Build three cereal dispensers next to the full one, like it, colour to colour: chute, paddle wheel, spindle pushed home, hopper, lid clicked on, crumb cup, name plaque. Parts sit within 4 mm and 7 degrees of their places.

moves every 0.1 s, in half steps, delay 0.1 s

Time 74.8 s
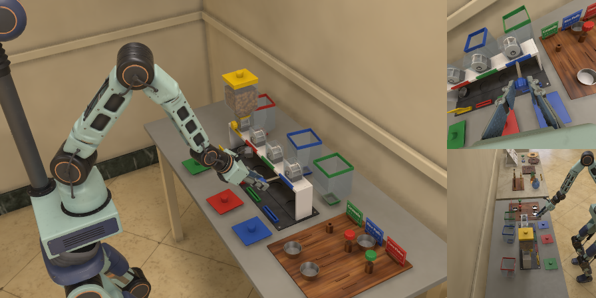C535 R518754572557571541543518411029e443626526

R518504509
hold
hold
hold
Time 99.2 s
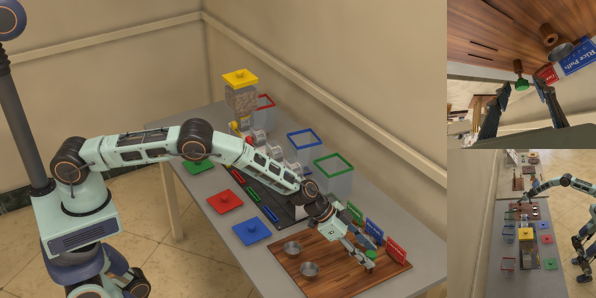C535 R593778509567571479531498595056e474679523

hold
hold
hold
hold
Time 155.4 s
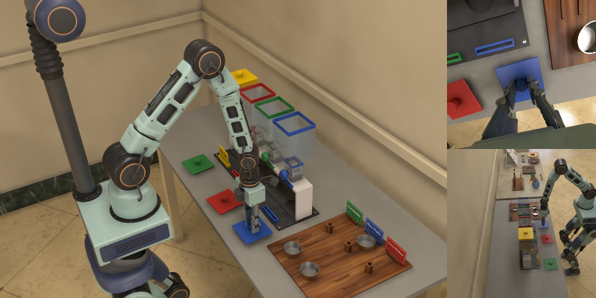C535 R508785558500600501547501412027e480632554

R511408508504500502500
R514400512504498502500
R514398512505498503500
R514398512505498503500
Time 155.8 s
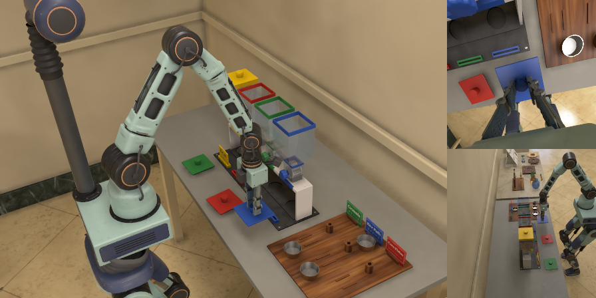C535 R511764560498600504548505412027e466620549

R514398512505500503500
R514398512504500502500
R516398513504498502500
R516400513504498502500
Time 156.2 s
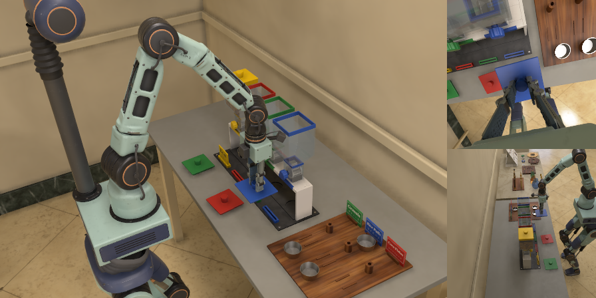C535 R514742563497600508549508413027e453612541

R517400511504498502500
R517398511
R514400512504498502500
R514398512
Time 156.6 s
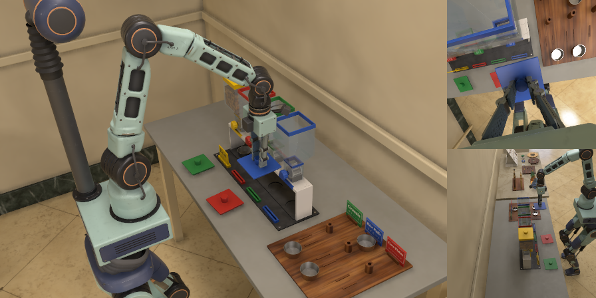C535 R517719565496599510550511414027e445609535

R516400513
R518400514502498501500
R522406518504498502500
R541420530501498503500
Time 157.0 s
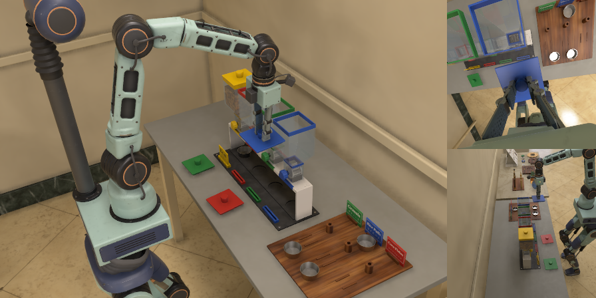C535 R521697568496599512551512415027e443608533

R559440547
R573474559496500500500e563530560
R578496561491504495500
R578506561489508492500
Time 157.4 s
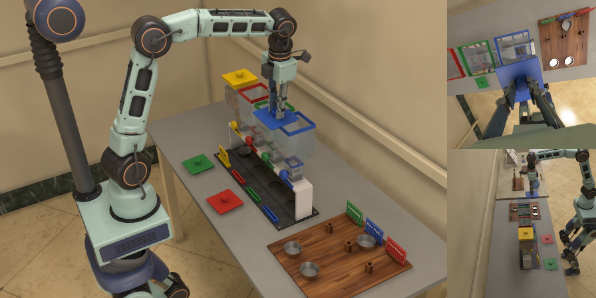C535 R536689579495600508550509414027e456614545

R570510552487512491500
R545522535492508494500
R521530516497504496500
R507520504
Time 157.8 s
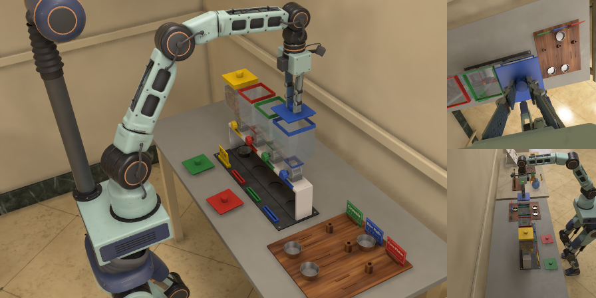C535 R546693587499600501545501411027e465621554

hold
hold
hold
R498516499498502499500
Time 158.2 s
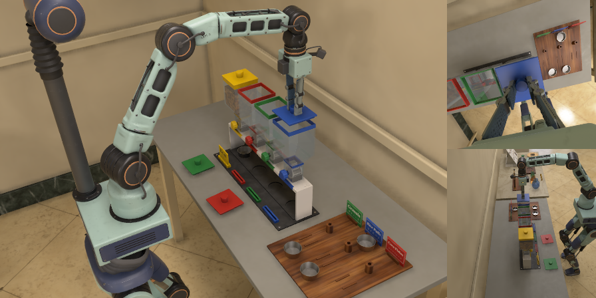C535 R546694588500600502545501411027e465621554

R498528499
R500526500
R500518500
R500514500
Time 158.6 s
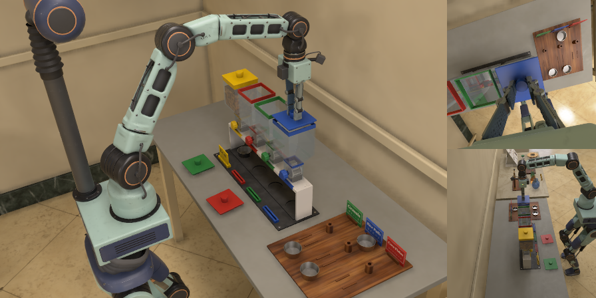C535 R546699587500600501544500410027e465621554

R498516499
R500520500
R500524500
R500536500
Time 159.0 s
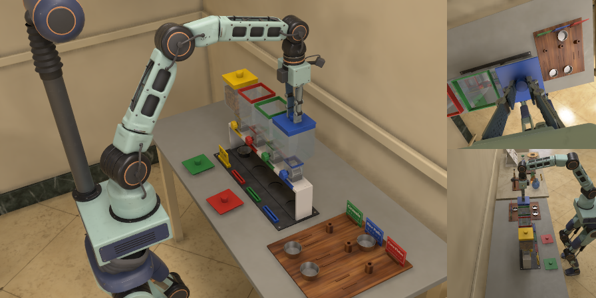C535 R546701587501600501544501410027e465621554

R500546500
R502546501
hold
hold
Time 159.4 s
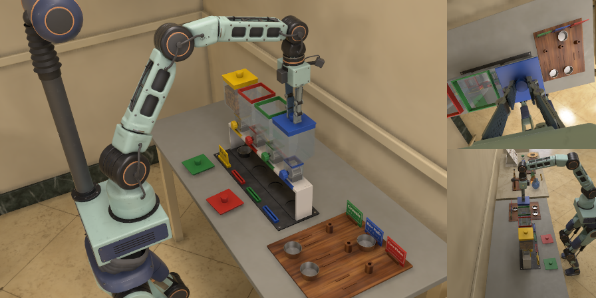C535 R546701588501600501544501410027e465622555

hold
R500534500
R500522500
R500512500
R500504500499500502517
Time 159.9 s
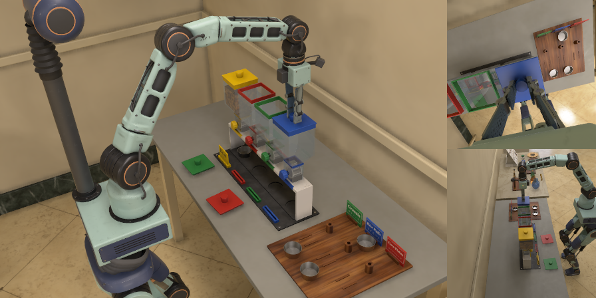C535 R546701588501600501544501410027e465621554

R500502500
hold
hold
R501500498
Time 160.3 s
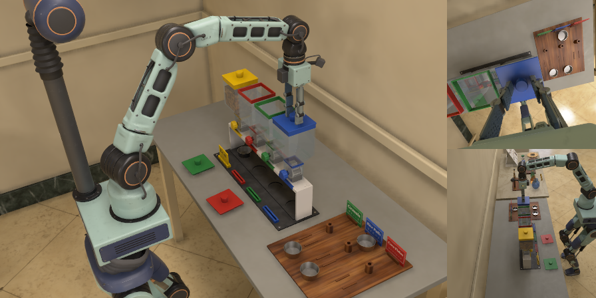C535 R546701588500600501544501410044e465622554

R501480498
R494458499
R463456506
R431472511498502499500
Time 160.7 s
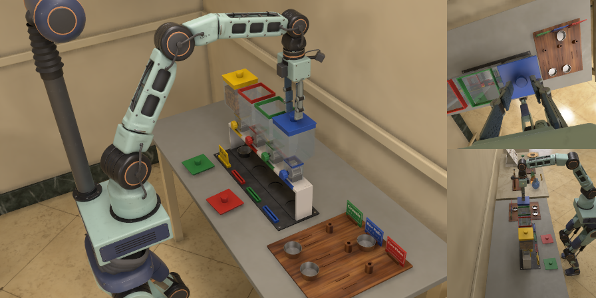C535 R543694588500600501544501410044e462619553

R408494515496500498500
R404516515496498500504
R417546513497498501500
R435570511
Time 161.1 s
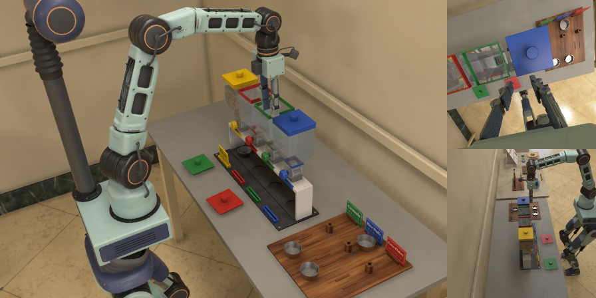C535 R523698591502600499544498410048e448612548

R445588510499498502500
R453592507497496501500
R458594507
R458592507500498500500
